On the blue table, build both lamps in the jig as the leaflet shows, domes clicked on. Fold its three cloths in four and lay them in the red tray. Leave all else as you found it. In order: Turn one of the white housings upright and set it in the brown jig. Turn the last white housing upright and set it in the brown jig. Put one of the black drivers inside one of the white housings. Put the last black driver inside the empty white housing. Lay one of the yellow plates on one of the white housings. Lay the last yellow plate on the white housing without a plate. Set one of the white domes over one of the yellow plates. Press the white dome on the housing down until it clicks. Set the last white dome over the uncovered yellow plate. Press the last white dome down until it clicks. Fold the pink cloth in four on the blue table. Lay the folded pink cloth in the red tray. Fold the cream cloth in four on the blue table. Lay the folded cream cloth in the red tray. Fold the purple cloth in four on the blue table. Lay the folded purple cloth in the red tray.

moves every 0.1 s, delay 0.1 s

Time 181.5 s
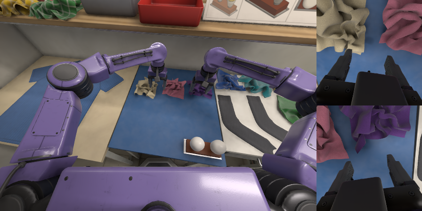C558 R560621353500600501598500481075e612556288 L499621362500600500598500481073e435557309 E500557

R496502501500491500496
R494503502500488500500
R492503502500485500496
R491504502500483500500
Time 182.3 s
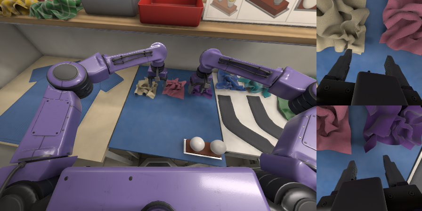C558 R555623355500600500599500514055e610558291 L499621363500600500598500481073e435557309 E500557

R491505502500481500496
R491504503500481500500e496508505
R491504503500481500496
R491504502500481500500
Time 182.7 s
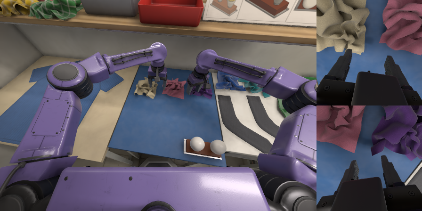C558 R552625356500600500592500540047e608560294 L499621363500600500598500481073e435557309 E500557

R491504502500481500496
R491504502500481500500
R491504503500481500496
R491504503501481500500
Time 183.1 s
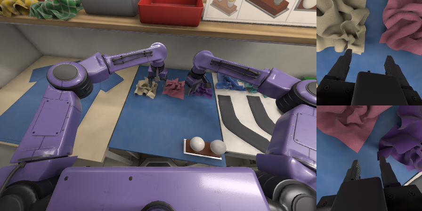C558 R549626356500600500582500558039e606561295 L499621363500600500598500481073e435557309 E500557

R491505503500482500496e495509505
R491505502500482500500
R491504502500481500496
R491504502500481500500
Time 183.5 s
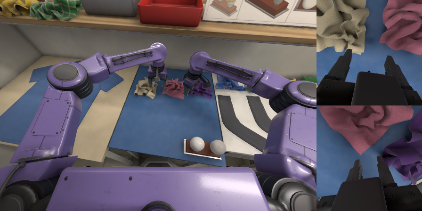C558 R545628357500600500564500576031e603564298 L499622363500600500598500481073e435557309 E500557

R491504503500481500500
R491505502500481500500
R491506502500481500500
R492507502500482500500
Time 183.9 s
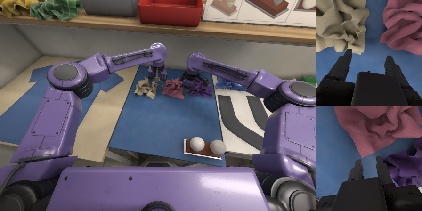C558 R542630358500600500545500589031e601566299 L499622362500600500598500481073e435557309 E500557

R493512502500483500500e496512503
R494517501500485500500
R496518501501488500500
R498515501501491500500
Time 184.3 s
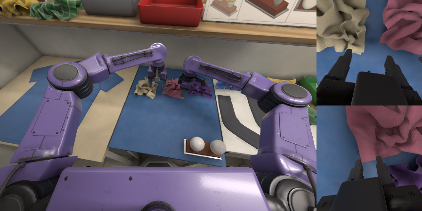C558 R540634359500600500528500596031e600569300 L499622363500600500598500481073e435557309 E500557

hold
R499503500
hold
hold
R500503500
